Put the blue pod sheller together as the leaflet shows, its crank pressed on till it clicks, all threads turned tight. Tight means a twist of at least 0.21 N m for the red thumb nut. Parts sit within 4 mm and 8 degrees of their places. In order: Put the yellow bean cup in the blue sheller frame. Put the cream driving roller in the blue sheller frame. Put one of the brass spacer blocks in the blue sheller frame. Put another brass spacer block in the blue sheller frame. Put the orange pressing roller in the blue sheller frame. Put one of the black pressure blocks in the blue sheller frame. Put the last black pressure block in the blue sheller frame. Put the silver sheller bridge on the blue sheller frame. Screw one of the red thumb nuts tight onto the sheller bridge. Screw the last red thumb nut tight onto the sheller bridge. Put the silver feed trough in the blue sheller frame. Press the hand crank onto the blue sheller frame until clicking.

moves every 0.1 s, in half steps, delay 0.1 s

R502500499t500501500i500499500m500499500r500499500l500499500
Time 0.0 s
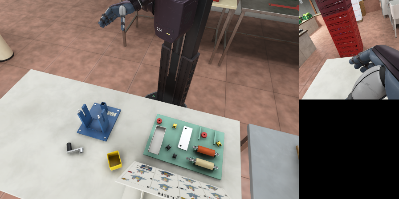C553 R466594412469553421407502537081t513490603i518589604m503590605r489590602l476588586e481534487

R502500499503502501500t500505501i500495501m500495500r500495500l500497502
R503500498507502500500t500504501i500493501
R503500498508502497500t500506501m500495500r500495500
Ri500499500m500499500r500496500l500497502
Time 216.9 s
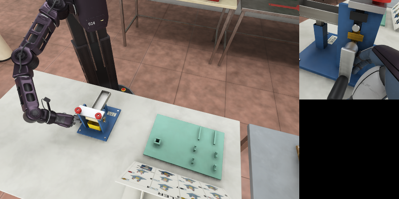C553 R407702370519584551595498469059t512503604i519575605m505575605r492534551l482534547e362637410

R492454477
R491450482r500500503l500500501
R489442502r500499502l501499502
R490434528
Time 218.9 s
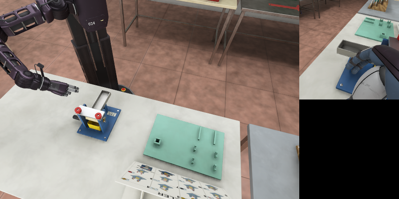C553 R404674398519584551595498469059t512504604i519575605m506575605r492534555l482533550e331614425

hold
hold
hold
hold
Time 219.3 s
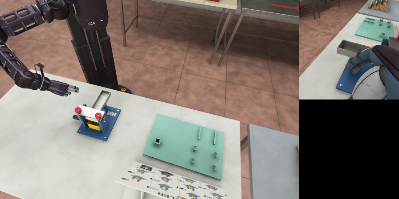C553 R404674398519584551595498469059t512504604i519575605m506575605r492534555l482533550e331614425

done
